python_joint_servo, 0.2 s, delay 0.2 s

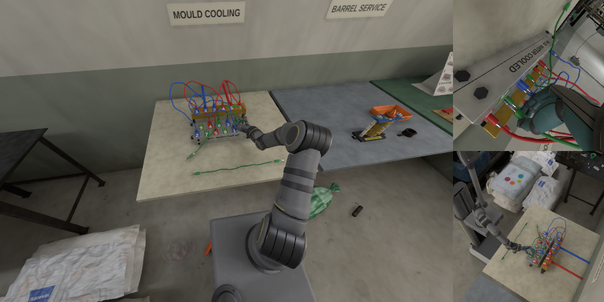R joints 31 47 21 102 -47 -49 -74, 660 -44 111, 95 -27 -13, 27 96 -2, 8, tips 12 27 105, 19 48 105, 6 48 105. Torso joints 560. Base. Head -9 52. Camera 13 146 676, 62 -9 -78, -15 -99 0
arm.servo_j([0.546, 0.824, 0.369, 1.785, -0.825, -0.858, -1.297])
arm.gripper.move(0.008)
arm.move_thumb(0.012, 0.027, 0.105)
arm.move_index(0.019, 0.048, 0.105)
arm.move_middle(0.006, 0.048, 0.105)
torso.move(0.560)
base.move(0.000, 0.000, 0.000)
head.move(-0.149, 0.899)

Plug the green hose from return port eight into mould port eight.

arm.servo_j([0.539, 0.849, 0.363, 1.774, -0.821, -0.869, -1.311])
arm.gripper.move(0.000)
arm.move_thumb(0.015, 0.052, 0.095)
arm.move_index(0.018, 0.036, 0.101)
arm.move_middle(0.004, 0.036, 0.099)
